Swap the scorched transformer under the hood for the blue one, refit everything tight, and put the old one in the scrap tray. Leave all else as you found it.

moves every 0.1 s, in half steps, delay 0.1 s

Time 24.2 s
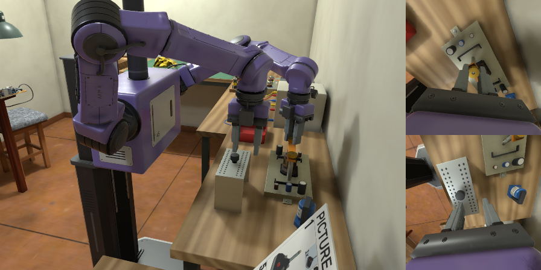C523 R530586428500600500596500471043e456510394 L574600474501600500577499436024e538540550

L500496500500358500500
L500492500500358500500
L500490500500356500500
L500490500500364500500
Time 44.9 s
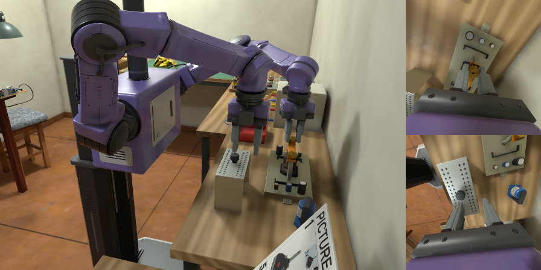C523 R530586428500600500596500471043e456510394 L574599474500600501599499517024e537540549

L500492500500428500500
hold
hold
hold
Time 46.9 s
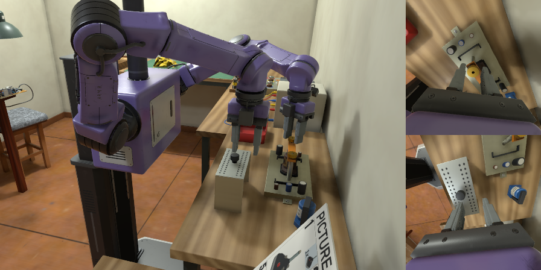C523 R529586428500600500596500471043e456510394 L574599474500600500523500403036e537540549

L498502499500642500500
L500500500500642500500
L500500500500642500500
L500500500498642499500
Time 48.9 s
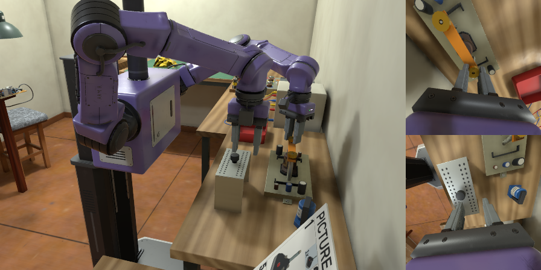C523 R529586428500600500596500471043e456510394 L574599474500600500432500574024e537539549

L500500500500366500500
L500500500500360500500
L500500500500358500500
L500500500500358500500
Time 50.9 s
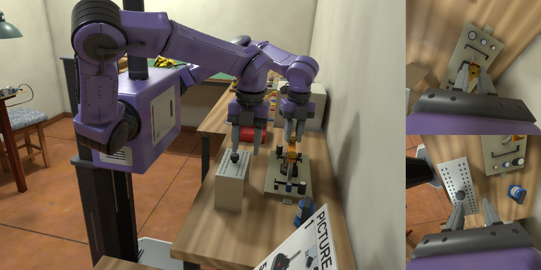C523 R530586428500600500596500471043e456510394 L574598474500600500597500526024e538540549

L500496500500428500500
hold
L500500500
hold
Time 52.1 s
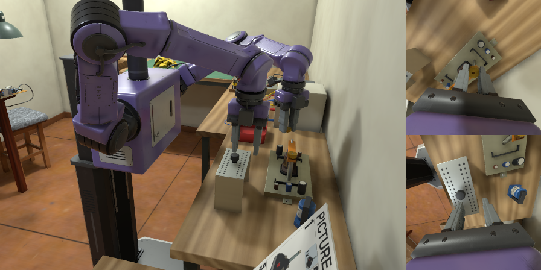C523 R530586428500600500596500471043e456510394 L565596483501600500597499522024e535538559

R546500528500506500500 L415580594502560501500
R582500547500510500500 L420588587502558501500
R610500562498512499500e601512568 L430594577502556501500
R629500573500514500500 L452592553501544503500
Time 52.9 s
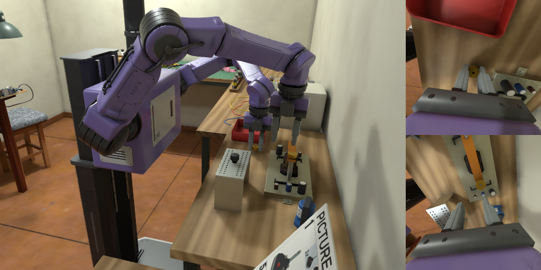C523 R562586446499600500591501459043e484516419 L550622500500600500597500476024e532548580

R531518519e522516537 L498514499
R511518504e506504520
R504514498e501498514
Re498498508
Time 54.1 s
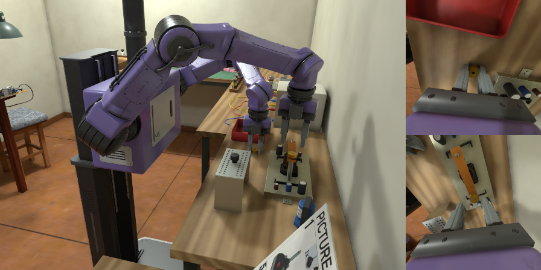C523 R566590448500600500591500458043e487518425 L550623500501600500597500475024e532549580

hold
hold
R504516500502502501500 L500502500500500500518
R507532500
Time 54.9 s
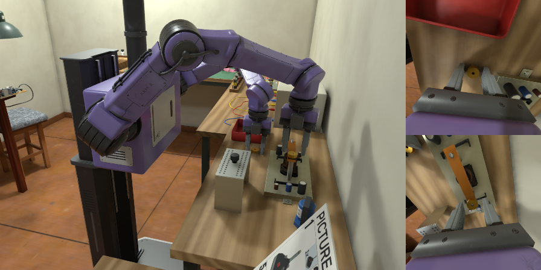C523 R567598448499600500590501457043e490520425 L550622500500600500597500475042e532549580

R500516500 L521404501
R498510499501500498500 L543380503
L563372503
R500502500501500498460 L572380504
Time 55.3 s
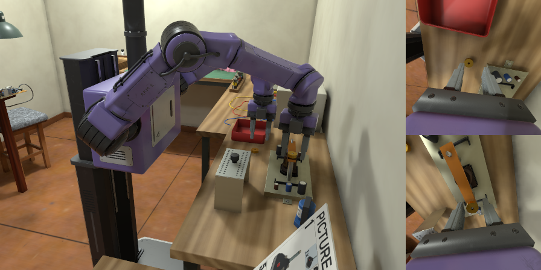C523 R567600448500600501590500457043e490520425 L557601500501600500597499475042e529542580

R501500498500500500460 L562406505
R500500500500500500463 L547434503
L529466501
hold
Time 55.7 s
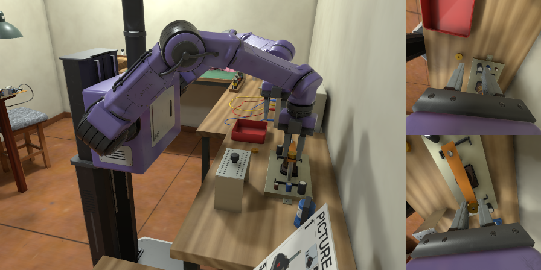C523 R567600449500600501590501457025e490520425 L565590501500600500597500475042e528537576

hold
R504498498500492500500 L502500501
R504498498500450500500
R504498498500402500500e511514462
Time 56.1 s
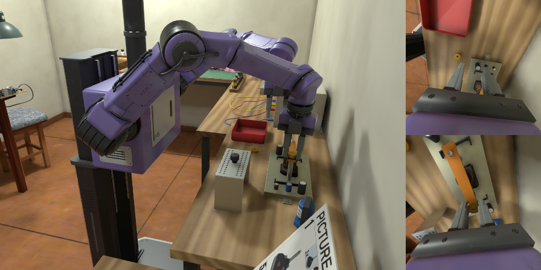C523 R567600449500600501593501465025e490520425 L565590501501600500597499475042e528537576

R504498498500368500500
R504498498500354500500e518526443
R505498496500350500500
R507498497500350500500
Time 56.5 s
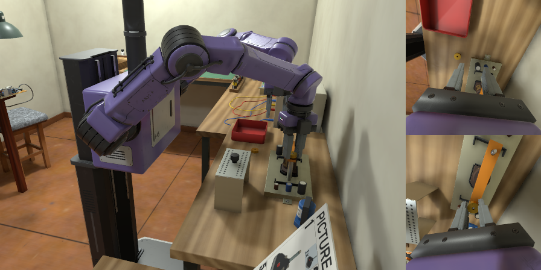C523 R567600449499600500584501554025e493524416 L565590501501600500597499475042e528536576

R507498497500350500500e517536449
R507498497501350498500
R507498497501350498500
R505498499501350498500e516542458
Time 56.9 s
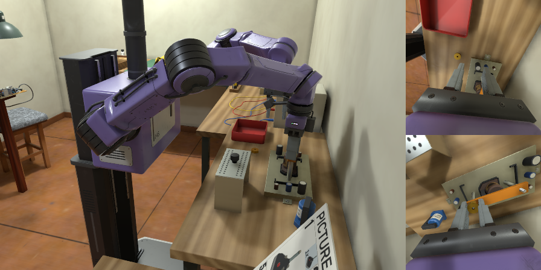C523 R567600448499600500511500599024e496530408 L565590501501600500597499475042e528536576

R503498499500350500500
R504498498500350500500e517548464
R504498498500350500500
R504498498500350500500e516550470
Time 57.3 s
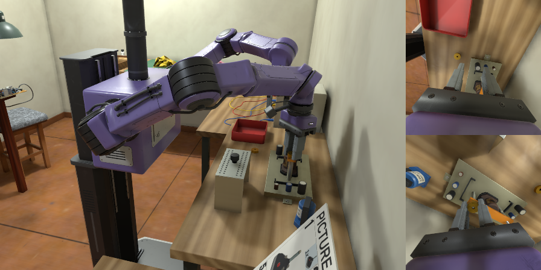C523 R567600448500600499429500570024e498537402 L565590501501600500597499475042e528536576

R504498498500350500500
R504498498500350500500
R505498499502350501500e514550480
R505498499502350501500
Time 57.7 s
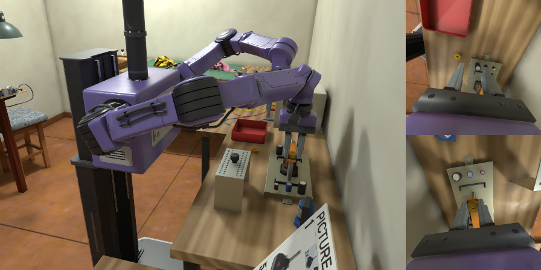C523 R567600448500600499401500488024e501545398 L565590501501600500597499475042e528537576

R505498499502350501500e514554485
R507498497501350498500
R507498497501350498500e512552491
R507498497501350498500
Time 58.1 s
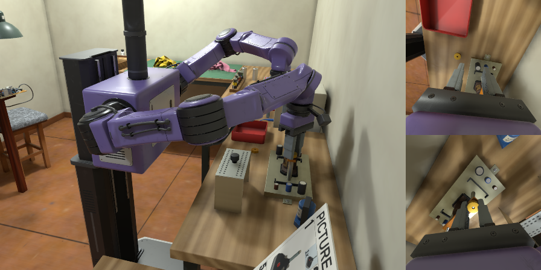C523 R567600448500600500438499422024e503554395 L565590501501600500597499475042e528536576

R507498497501350498500e513552498
R505498499501350498500
R507498500501350498500e513556506
R507498500503350499500
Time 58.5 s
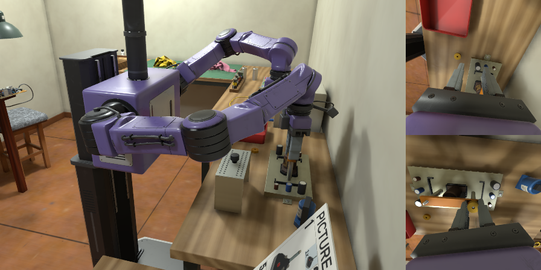C523 R567600448500600500533500406024e505562395 L565590501501600500597499475042e528537576

R507494500503350499500
R507490500500350500500e511546516
R507490500501350498500e511550516
R507490500503358499500e509548520
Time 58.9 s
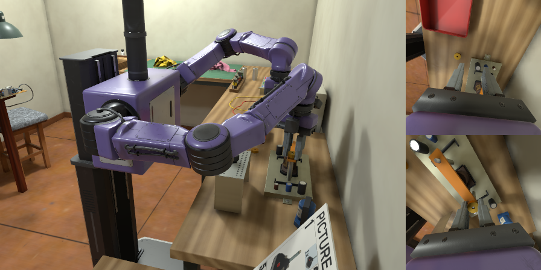C523 R567600448499600499590500457024e506571397 L565590501501600500597500475042e528537576

R507490500503400499500
hold
R504490500501482498500
hold
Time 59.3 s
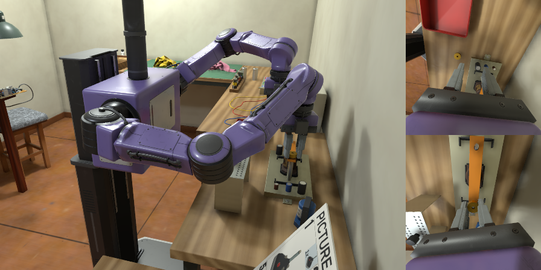C523 R567600448499600500600501499024e507575399 L565590501501600500597499475042e528536576

hold
R504490500501500498512
hold
R504492500
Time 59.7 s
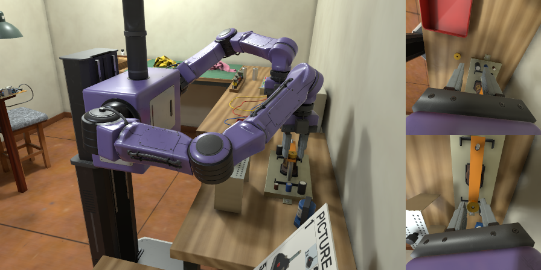C523 R567599448499600500600501499036e507575399 L565590501501600500597500475042e528536576

hold
R500500500500508500500
R500500500500550500500
R500500500500598500500e494472487
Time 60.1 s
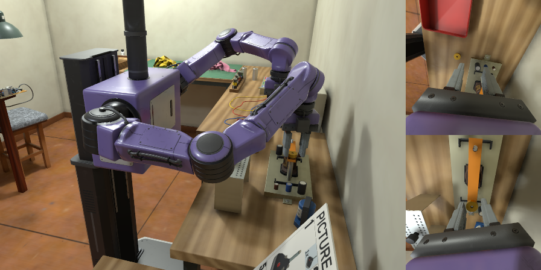C523 R568598448500600500600500491036e507574399 L565590501500600500597500475042e528536576

R500500500500632500500
R500500500500644500500
R500500500500648500500e489452487
R501500498500648500500
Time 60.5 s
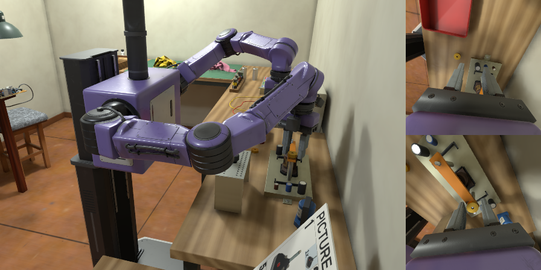C523 R568599448500600500561500421036e506566396 L565590501501600500597500475042e528536576

R498500499500648500500e487456490
R500500500500648500500
R500500500500650500500e488454497
R501500498500650500500
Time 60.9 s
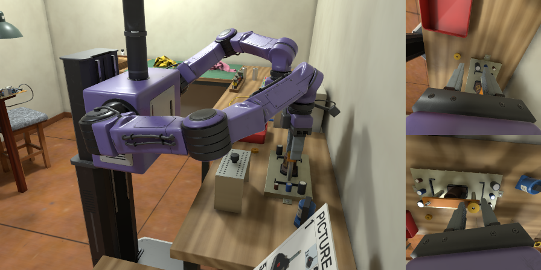C523 R568599448500600500466500406036e504557395 L565590501501600500597500475042e528536576

R498500499500650500500e488450504
R498500499500648500500
R500500500500648500500e488452512
R500500500500648500500
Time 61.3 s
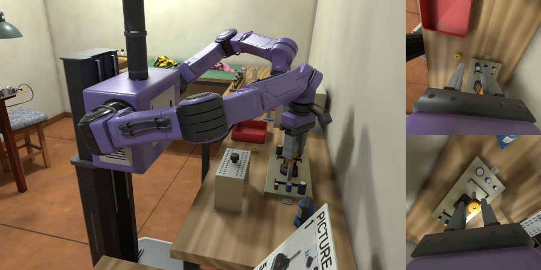C523 R567599448500600500409500458036e501549396 L565590501500600500597500475042e528537576

R500500500500650500500e488456516
R500500500500650500500
R500500500500648500500e488458521
R500500500500648500500
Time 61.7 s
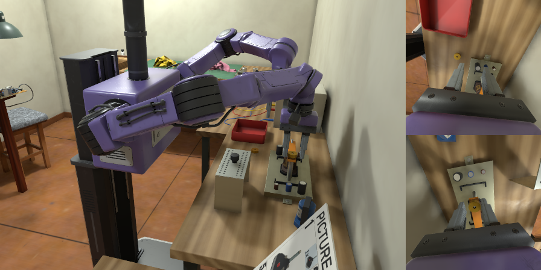C523 R568599448500600500411500545036e499541400 L565590501500600500597500475042e528537576

R500500500500648500500e486458527
R500500500500650500500
R500500500500650500500e485460533
R498500499500648500500
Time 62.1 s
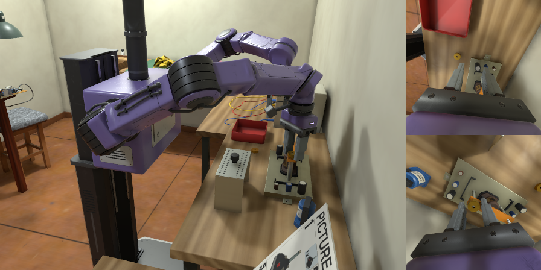C523 R568600448500600500490500600036e497533405 L565590501500600500597500475042e528537576

R498500499500648500500
R500500500500648500500e485464540
R500500500500650500500
R500500500500650500500
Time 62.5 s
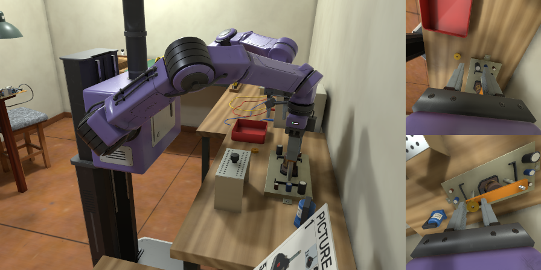C523 R567600448499600500572501570036e494526412 L565590501501600500597500475042e528536576

R500500500500648500500e484470549
R500498500500640500500
R500498500501598498500
R501500498501552498464
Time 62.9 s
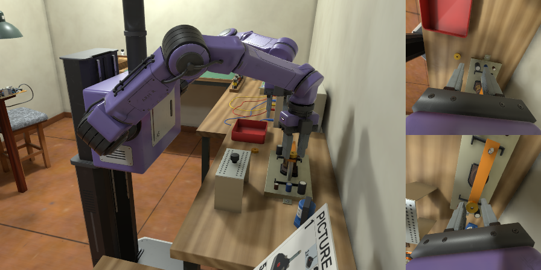C523 R568600448500600500600500503036e492522421 L565590501501600500597500475042e528536576

hold
hold
R505500499
R505500499500490500500
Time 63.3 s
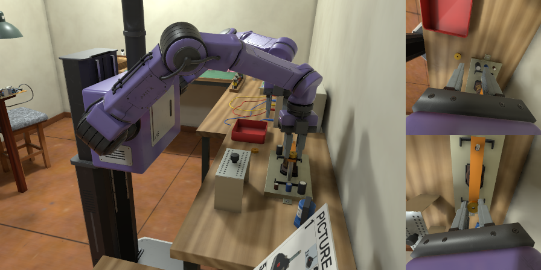C523 R567600448500600501600500499024e491521421 L565590501501600500597499475042e528536576

R505500499500448500500
R505500499500402500500e512520461
R505500499500366500500
R505500499500352500500e517534445
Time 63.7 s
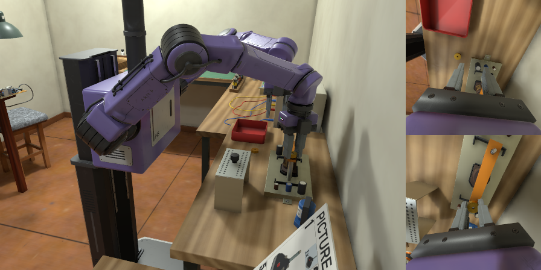C523 R567600448499600500585500553024e493523416 L565590501501600500597499475042e528536576

R505500499500348500500
R505500499500348500500
R505500499500348500500e518542455
R505500499500348500500
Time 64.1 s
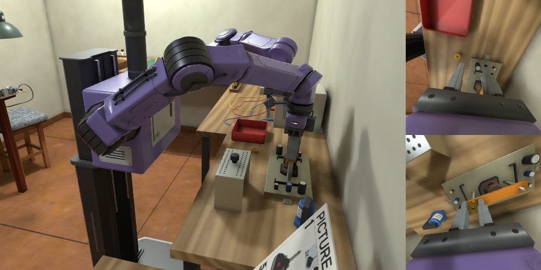C523 R567600448499600500512501599024e495529408 L565590501501600500597499475042e528536576

R505500499500348500500e518546459
R505500499500348500500
R505500499501348498500e517548464
R505500499503348499500
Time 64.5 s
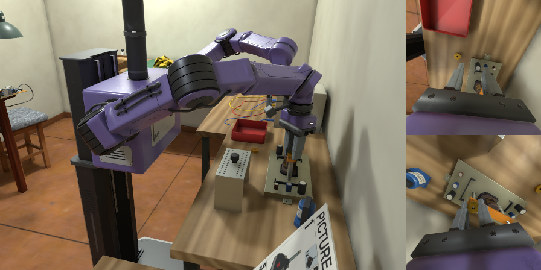C523 R567600448500600499430500571024e498537402 L565590501501600500597499475042e528536576

R505500499502348501500e515552472
R505500499502348501500
R505500499500350500500e515554479
R505500499501350498500
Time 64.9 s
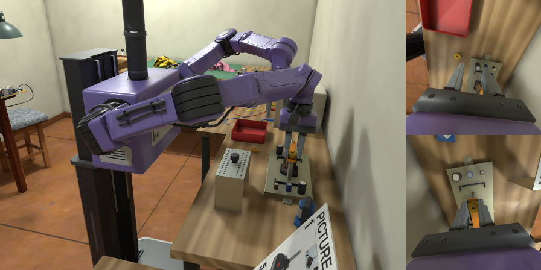C523 R567600448500600499401500490024e501545398 L565590501501600500597499475042e528537576

R505500499503348499500e513554482
R505500499503348499500
R505500499501348498500e513554489
R505500499501348498500
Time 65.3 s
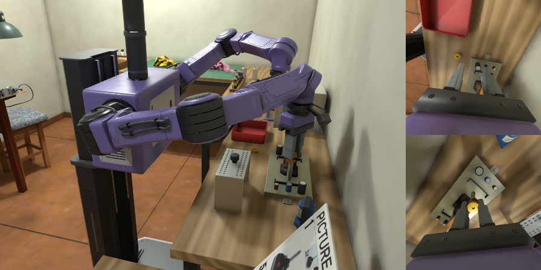C523 R567599448500600500437500422024e503553396 L565590501501600500597499475042e528537576

R505500499501348498500e514556497
R505500499501348498500
R505500499501350498500e512556503
R505498499503350499500
